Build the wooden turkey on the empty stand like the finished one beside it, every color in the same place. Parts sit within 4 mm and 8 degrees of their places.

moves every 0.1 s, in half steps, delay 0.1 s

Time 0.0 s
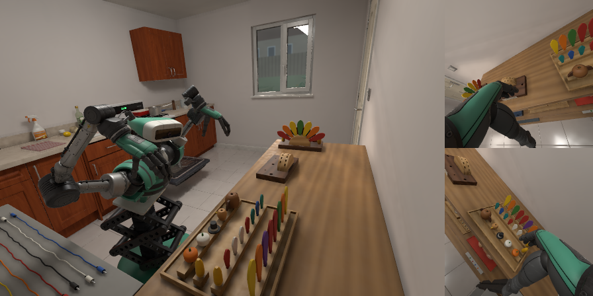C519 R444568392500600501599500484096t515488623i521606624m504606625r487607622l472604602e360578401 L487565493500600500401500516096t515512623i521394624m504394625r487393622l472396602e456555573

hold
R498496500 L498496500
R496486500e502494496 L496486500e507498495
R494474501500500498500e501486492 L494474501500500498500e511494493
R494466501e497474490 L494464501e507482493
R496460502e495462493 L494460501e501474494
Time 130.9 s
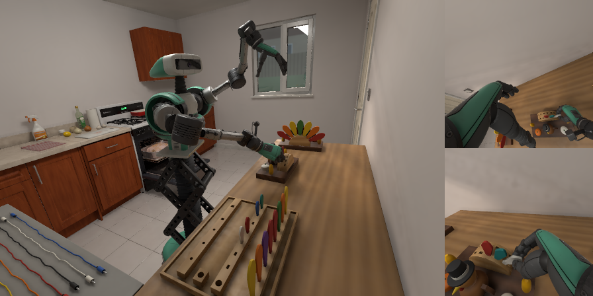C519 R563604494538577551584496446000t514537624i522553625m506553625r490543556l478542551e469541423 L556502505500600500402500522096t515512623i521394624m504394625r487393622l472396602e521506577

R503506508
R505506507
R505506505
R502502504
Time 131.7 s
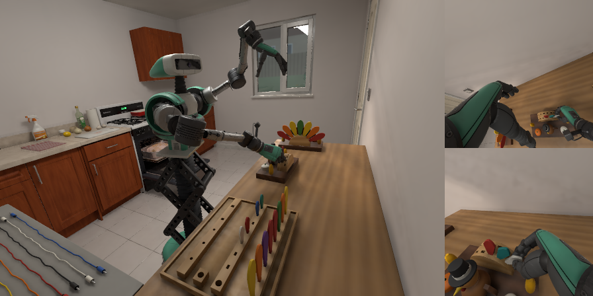C519 R564606495538577551584496445000t514537624i522552625m506553625r490543556l478542551e471543424 L556502505500600500402500522096t515512623i521394624m504394625r487393622l472396602e521506577

Rt500506498i500497499m500497499
R500500500t500500499i500501500m500501500
Rt500499500i499501500
Rt500499500i500502500m500502500
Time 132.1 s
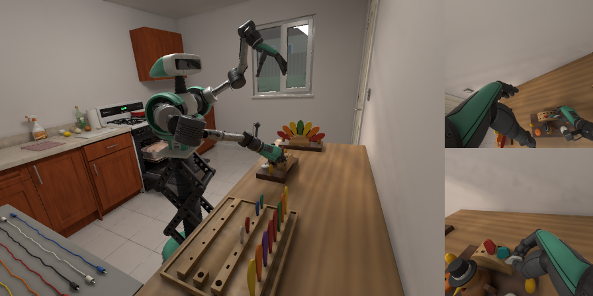C519 R564606495538577552584496445003t514536624i523553625m506554625r490543556l478542551e471543424 L556502505500600500402500522096t515512623i521394624m504394625r487393622l472396602e521506577

Rt500498500i500502500m500502500
Rt501495500i500508500m500507500r500499501l500499501
R498498498t501489500i500513500m500512500r500500503
R495494495t501492500i501511500m500511500r500500504l501498505
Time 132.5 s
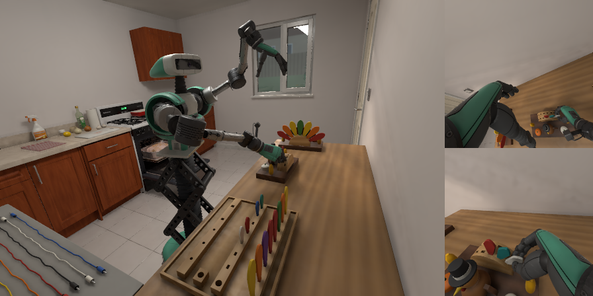C519 R564606496537577552584496446009t514533624i522557625m506557625r490543556l478541551e471543424 L556502505500600500402500522096t515512623i521394624m504394625r487393622l472396602e521506577

R490484485i501507500r500499503l501499504
R485476476r500497504e476478485
R480470468r500498504l500500502e465476480
R477470460498500500500r500499505
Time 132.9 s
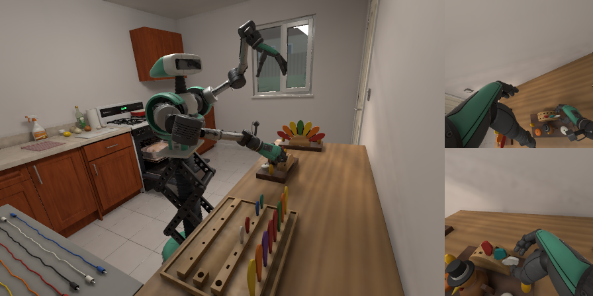C519 R562603493538577551584495446028t515525624i523568625m506568625r490541561l478540555e468540422 L557502505499600500402500522096t515512623i521394624m504394625r487393622l472396602e521506577

R471474445496498502500r500500502l500500502
R463482430495498505500r500500502
R457486413495498505500l501500502
R454490403493498507500
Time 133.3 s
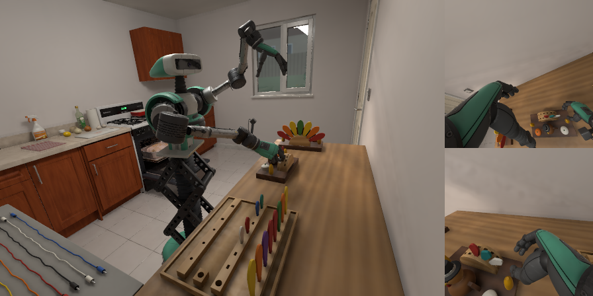C519 R557598481536579550584495446028t515525624i523568625m506568625r490540565l478540557e456537417 L556502505499600500402500522096t515512623i521394624m504394625r487393622l472396602e521506577

R452494399493496507500
R452494399493496507500l500500501
R452496399493498507500
R452496399491498507500
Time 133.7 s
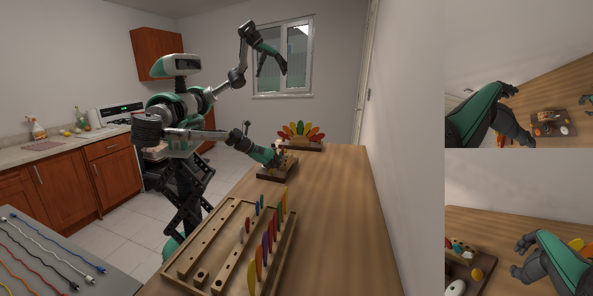C519 R546596460532583546585496448028t515525624i523568625m506568625r490540566l479539559e435537413 L556502505499600500402500522096t515512623i521394624m504394625r487393622l472396602e521506577

R453498399491496507500
R453498399491496507500
R452500399491496507500e439516513
R452500399493496507500e445518515
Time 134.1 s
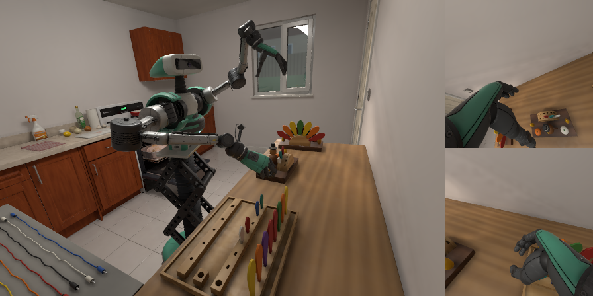C519 R537596438527587541586497449028t515525624i523568625m506568625r490540566l478539559e419539414 L556502505499600500402500522096t515512623i521394624m504394625r487393622l472396602e521506577

R453500399493496507500e455518513
R453500399491496505500
R452506401491496507500
R452508399491498507500
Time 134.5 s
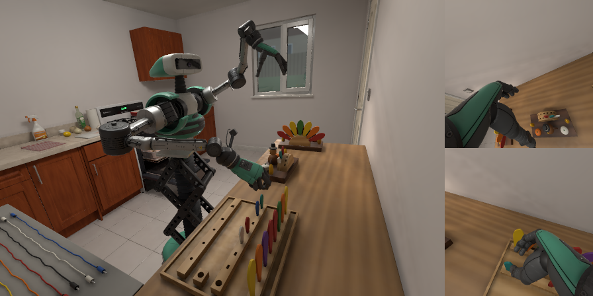C519 R526596416523590537587498451028t515525624i523568625m506568625r490540566l478539559e409543417 L556502505500600500402500522096t515512623i521394624m504394625r487393622l472396602e521506577

R453508399491498507500
R453508399491498505500
R454512403491496505500
R457514411493496505500e504506500
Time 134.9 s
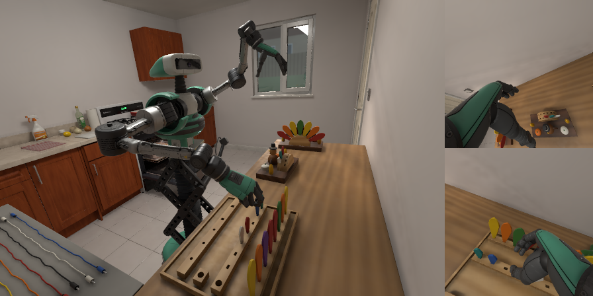C519 R516598394518593532588499452028t515525624i523568625m506568625r490540566l478539559e406543418 L556502505500600500402500522096t515512623i521394624m504394625r487393622l472396602e521506577

R470520433495498505500e510506497
R483522458
R492516481496500502500
hold
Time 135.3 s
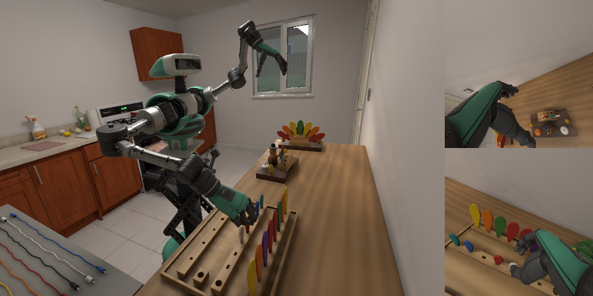C519 R509602380515595528589500454028t515525624i523568625m506568625r490540566l478539559e408544418 L556502505500600500402500522096t515512623i521394624m504394625r487393622l472396602e521506577

hold
hold
R500514500500502500500t500502500i500498500m500498500
R500528500t500504500i500496500m500495500
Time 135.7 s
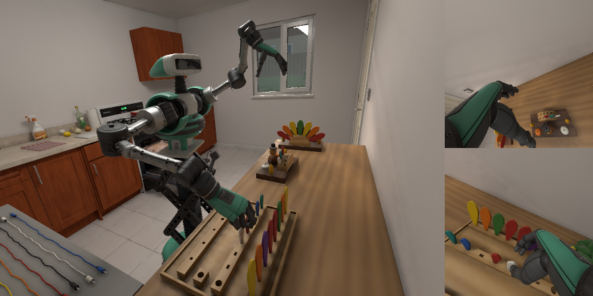C519 R509603379514595527589500454028t515525624i523568625m506568625r490540566l478539559e408544418 L556502505500600500402500522096t515512623i521394624m504394625r487393622l472396602e521506577

R498536500498502500500i500496500
R498536500t500504500i500496500m500495500
R500530502t500503500i500496500m500495500
R502518502t500503500i500496500m500495500
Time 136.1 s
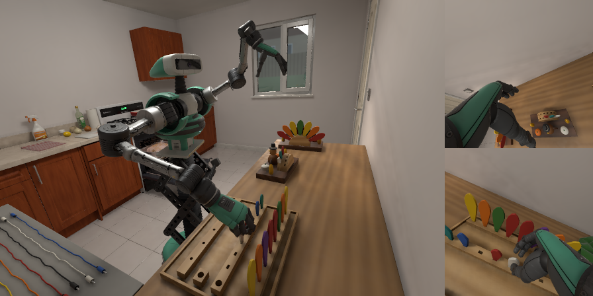C519 R508610379514595526588500453019t515529624i523564625m506563625r490540566l478539559e408544417 L556502505500600500402500522096t515512623i521394624m504394625r487393622l472396602e521506577

R500508500t500503500i500495500m500495500
Rt500503500i500495500m500495500
Rt500503500i500495500m500495500
Rt500503500i500495500m500495500
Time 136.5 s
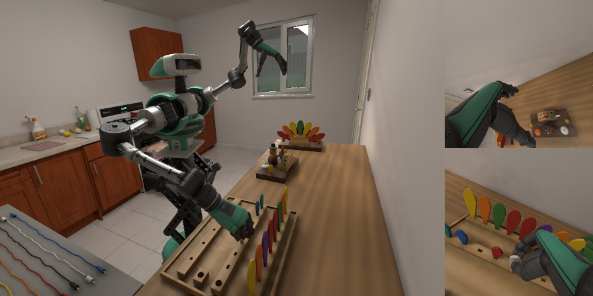C519 R508612379514595526588500453010t515533624i523558625m506557625r490540566l478539559e409543417 L556502505500600500402500522096t515512623i521394624m504394625r487393622l472396602e521506577

R500500502t500504500i500495500m500495500
Rt500504500i500495500m500499500
Rt500505499i500498499m500498499
R500496500t502514495i498494497m499493496r500500498l501500498
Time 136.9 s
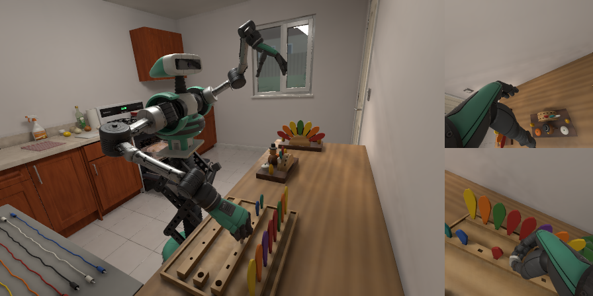C519 R508612379514595526588500453004t515535625i524553626m506553626r490540566l478539559e409543417 L556502505500600500402500522096t515512623i521394624m504394625r487393622l472396602e521506577

R498484500t503523490i497491495m499488493r500500497
R500466500t503524490i498489495m499488493l501500497
R500452504t502524490i498488495m499487493r500500497
R503440512498500500500t502523490r500500497l500500498
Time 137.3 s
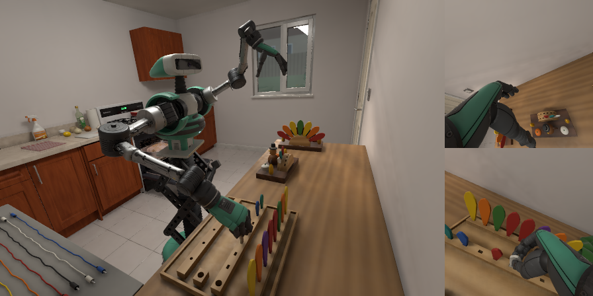C519 R508609379514595526588500453001t516537624i523553625m506552625r490540564l479540557e408544418 L556502505499600500402500522096t515512623i521394624m504394625r487393622l472396602e521506577

R509428523496500502500r500500497l500500498
R516418532495500505500r500500497l500500498e489502505
R521414544491500505500e494504503
R527414555489500505500r500501497l500501498
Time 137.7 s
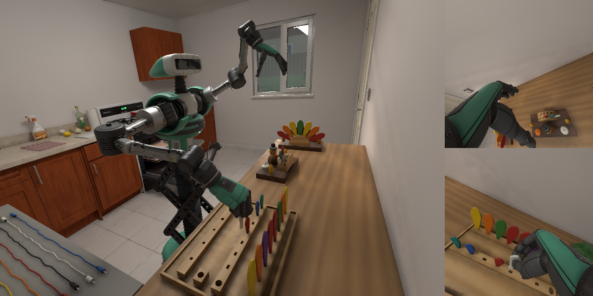C519 R510595383513596524588500453000t515537624i524553625m505552625r490540560l479540554e406543418 L556502505500600500402500522096t515512623i521394624m504394625r487393622l472396602e521506577

R532422567487502508500
R538434578485502508500
R543454587483500510500i497488495r500501499l500501498
R548470593481500510500
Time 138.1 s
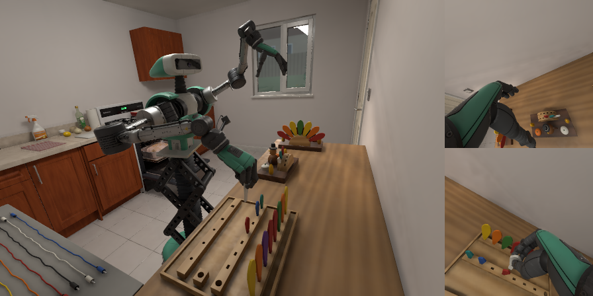C519 R517578396509599514588499452000t515537624i524553625m505552625r490541558l478541552e408542418 L556502505500600500402500522096t515512623i521394624m504394625r487393622l472396602e521506577

R550484597481500510500
R548494599481500510500t501523490r500501499
R548498597481500510500
R546500593483502510500
